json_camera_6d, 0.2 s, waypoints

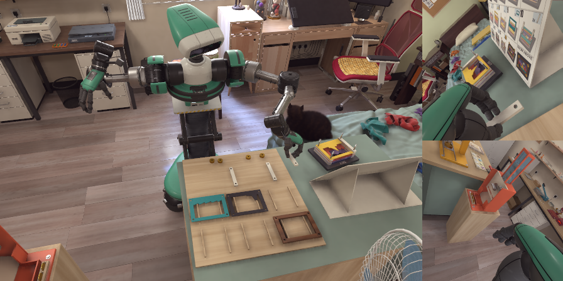R -472 -157 1113, 0 75 66, -50 57 -65, 96, tips 15 -12 123, 21 106 124, 4 106 125, -13 107 122, -28 104 102. L 358 65 1177, 1 75 66, -98 14 -14, 12, tips 15 -35 124, 23 -62 125, 6 -61 125, -10 -42 57, -22 -41 52. Base. Camera 925, 0 -75 -66
{"right": {"position": [-0.472, -0.157, 1.113], "rotation": [0.864, 0.331, -0.379, -0.504, 0.572, -0.647], "gripper": 0.096, "thumb": [0.015, -0.012, 0.123], "index": [0.021, 0.106, 0.124], "middle": [0.004, 0.106, 0.125], "ring": [-0.013, 0.107, 0.122], "little": [-0.028, 0.104, 0.102]}, "left": {"position": [0.358, 0.065, 1.177], "rotation": [0.198, 0.643, -0.740, -0.980, 0.136, -0.144], "gripper": 0.012, "thumb": [0.015, -0.035, 0.124], "index": [0.023, -0.062, 0.125], "middle": [0.006, -0.061, 0.125], "ring": [-0.010, -0.042, 0.057], "little": [-0.022, -0.041, 0.052]}, "base": [0.000, 0.000, 0.000]}

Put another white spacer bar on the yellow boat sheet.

{"right": {"position": [-0.471, -0.158, 1.113], "rotation": [0.864, 0.331, -0.379, -0.503, 0.572, -0.648], "gripper": 0.096, "thumb": [0.015, -0.012, 0.123], "index": [0.021, 0.106, 0.124], "middle": [0.004, 0.106, 0.125], "ring": [-0.013, 0.107, 0.122], "little": [-0.028, 0.104, 0.102]}, "left": {"position": [0.408, 0.031, 1.171], "rotation": [0.240, 0.639, -0.731, -0.971, 0.158, -0.181], "gripper": 0.000, "thumb": [0.016, -0.046, 0.121], "index": [0.023, -0.058, 0.124], "middle": [0.006, -0.055, 0.123], "ring": [-0.011, -0.042, 0.056], "little": [-0.021, -0.042, 0.051]}, "base": [0.000, 0.000, 0.000]}
